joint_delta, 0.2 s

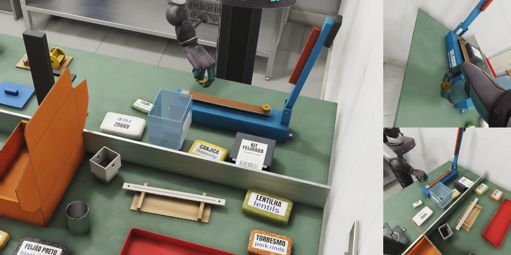R joints 73 57 42 109 16 22 -110, 452 -168 877, 8 -1 -100, 69 72 5, 20, tips 15 28 124, 24 63 125, 6 64 125, -10 43 56, -22 42 51. Torso joints 742. Base. Camera 1843 -239 2055, -70 2 -71, -1 100 4

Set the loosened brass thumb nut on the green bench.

R460541458464494505524484t501510498i499496499m500494498r499499500l500500500 B500500500
